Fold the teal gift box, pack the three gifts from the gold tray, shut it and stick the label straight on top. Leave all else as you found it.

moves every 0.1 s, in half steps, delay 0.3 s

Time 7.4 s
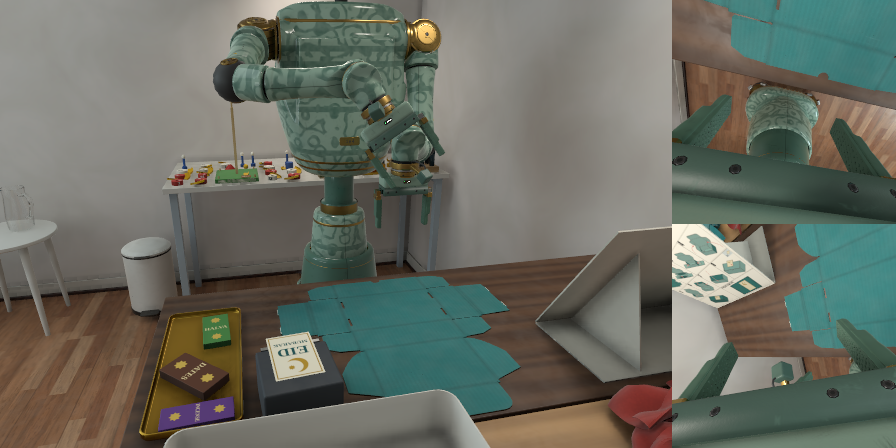C519 R540552476549585479413546482110e444504509 L541595511500600501402500478110e562554578

R460480477488500531500e512472496
R464480479489500526500e510482497
R471480484493502520500
R478484487495502516500
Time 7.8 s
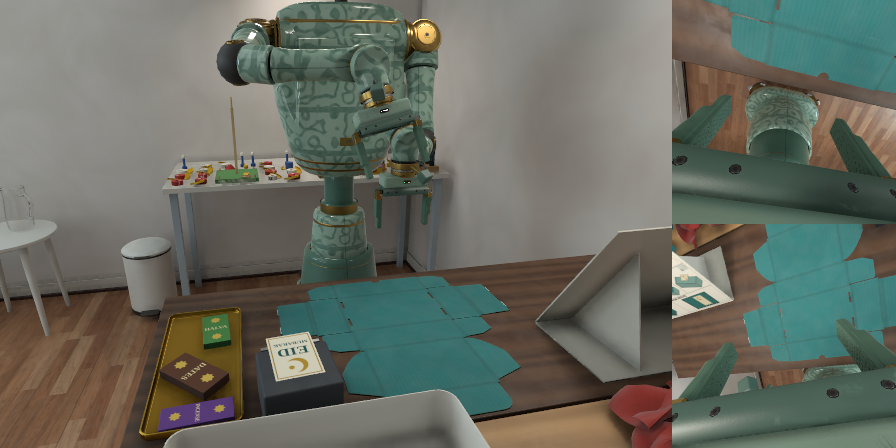C519 R530549470524592470404518478110e447496507 L541595511500600501402500478110e562554578

R484488489494500512500
R489492496496500508500
hold
hold
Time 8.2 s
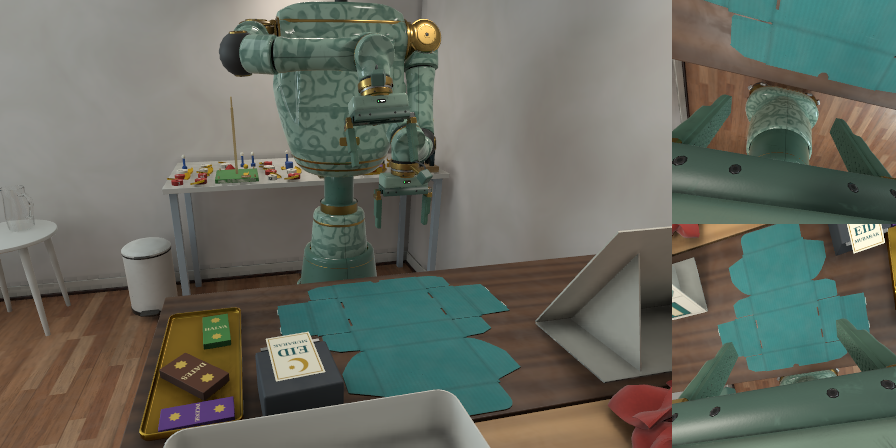C519 R524546466511593465403503478110e449492506 L541595511500600501402500478110e562554578

hold
L499496498
L496488488496502501500e510494490
L490474473490506503500e523488478
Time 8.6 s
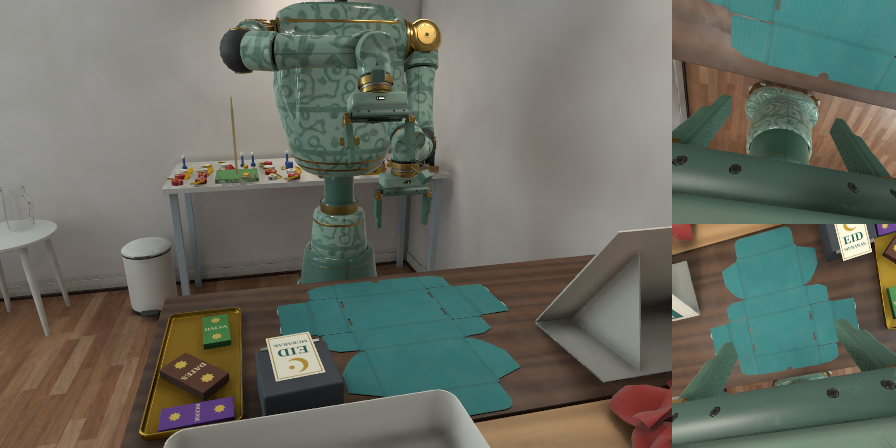C519 R523545465508593463402500478110e449492506 L541595511500600501402500478110e562554578

L487458460485510504500e534482465
L483442450484514505500e541472452
L480432447484518505500e554460442
L481426452484520505500e565448436
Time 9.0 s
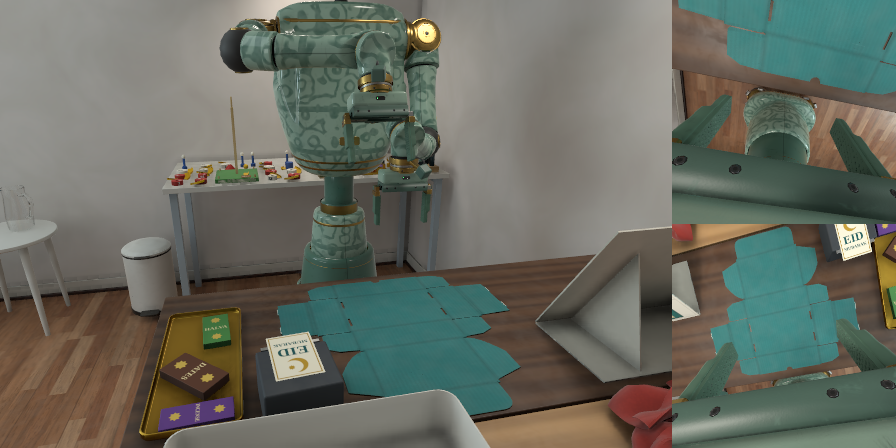C519 R523545465508593464402500478110e449492506 L539589506498600494402497482110e566552574

L487424460486520505500e574434435
L496426471490518503500e579420436
L510432483496516501500e581408442
L525440494502510499500e581398452
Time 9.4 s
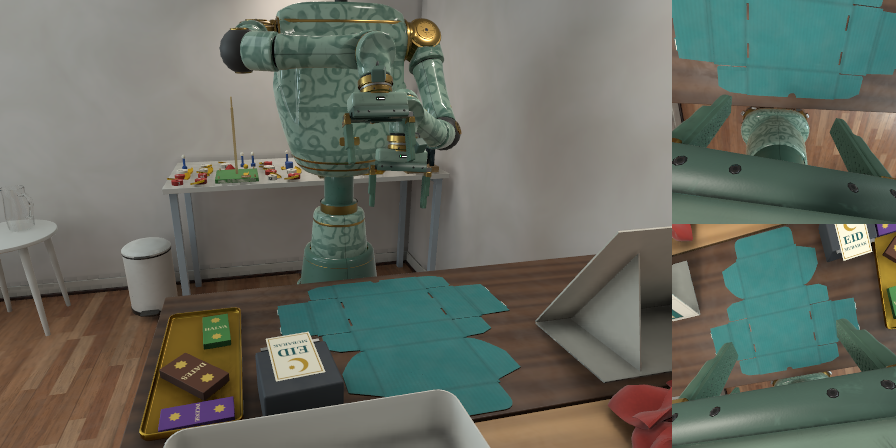C519 R523545465508593464402500478110e449492506 L535574495494598483400494497110e579541560

L540446503506504498500e580390463
L554450512512498499500e576386475
L563454518514490499500e573388490
L568456521514484499500e563396500
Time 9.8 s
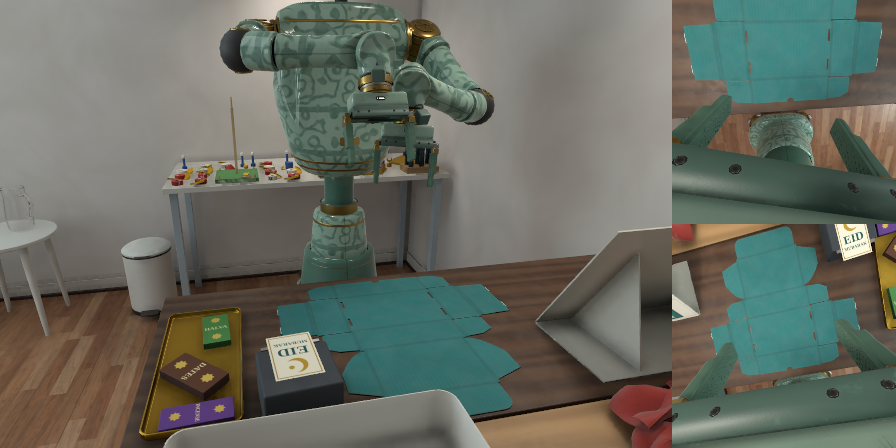C519 R523545465508593464402500478110e449492506 L540561493494598483400495504110e596520550

L567460522516480501500e554406509
L560464523515480504500e544418515
L552466519512480503500e537430520
L540472517510482503500e529446518
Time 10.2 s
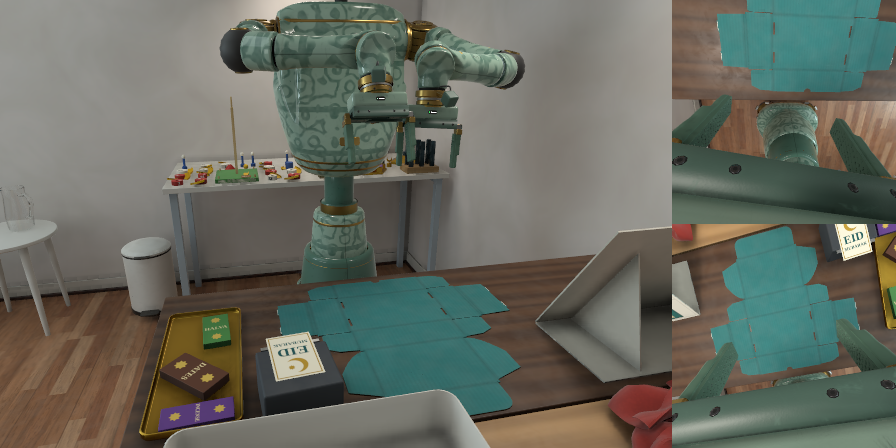C519 R523545465508593464402500478110e449492506 L554552497496600492400495493110e610497550

L528480514507486502500e522462516
L516488508504492502500e513478510
L507494502503496500500
hold
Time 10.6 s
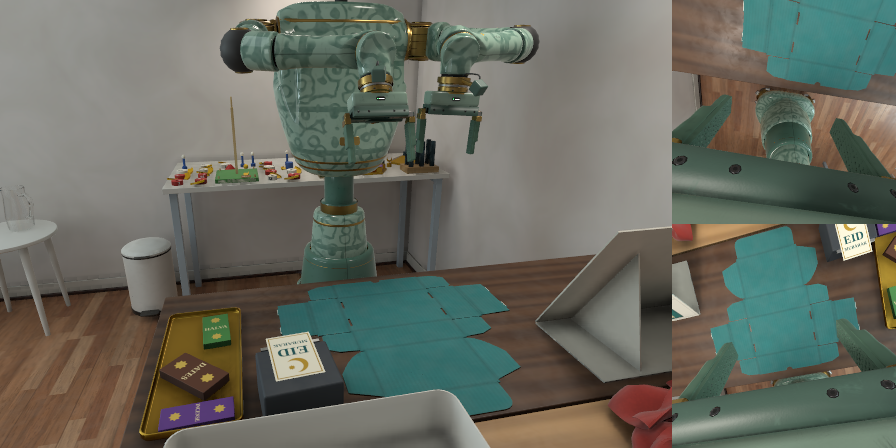C519 R523545465508593464402500478110e449492506 L563546501494600498402493480110e617486553

L500500503500500500500
hold
hold
R500504500 L500504500
